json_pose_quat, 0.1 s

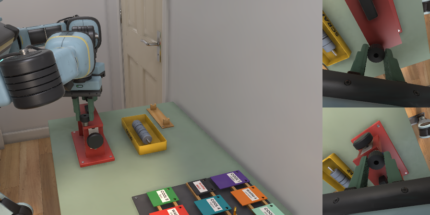R 420 -38 955, 0 0 -100, -100 7 0, 28. L 418 121 955, 0 0 -100, -93 38 0, 29. Base. Camera 564 -938 1381, 9 91 -41, 100 -10 0
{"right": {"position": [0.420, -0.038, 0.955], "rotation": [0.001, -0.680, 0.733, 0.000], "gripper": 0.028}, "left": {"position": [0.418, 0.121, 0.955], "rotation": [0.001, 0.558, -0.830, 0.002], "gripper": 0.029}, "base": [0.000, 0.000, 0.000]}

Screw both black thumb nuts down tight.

{"right": {"position": [0.421, -0.037, 0.954], "rotation": [-0.001, -0.475, 0.880, 0.000], "gripper": 0.023}, "left": {"position": [0.420, 0.122, 0.954], "rotation": [0.000, 0.332, -0.943, 0.001], "gripper": 0.023}}
